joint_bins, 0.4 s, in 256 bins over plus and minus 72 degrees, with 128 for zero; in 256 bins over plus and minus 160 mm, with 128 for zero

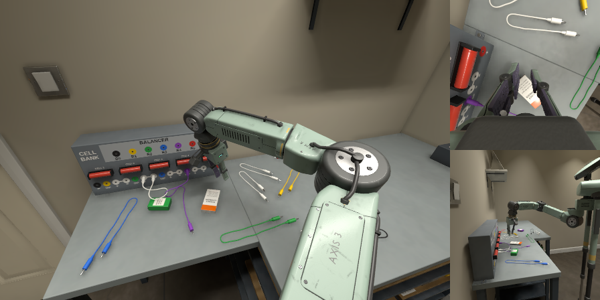R joints 25 109 -86 97 93 -96 108, 749 176 92, 25 -18 -95, -60 -80 -1, 22. Torso joints 567. Base. Camera 242 24 519, 82 23 -53, 27 -96 0

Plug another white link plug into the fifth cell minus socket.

138 127 127 115 142 120 175 47 126 128 128 128
